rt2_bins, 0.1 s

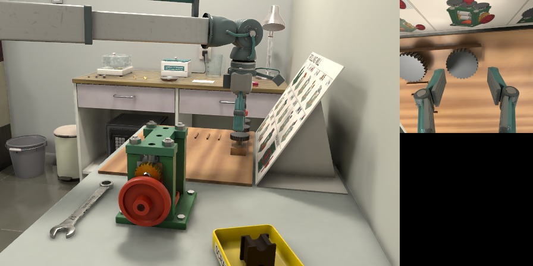R 908 389 89, 0 0 -100, -4 -100 0, 58. Base. Camera 931 -569 336, -13 95 -28, 99 14 3

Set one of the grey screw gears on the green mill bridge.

0 128 128 128 128 128 128 100 128 128 128
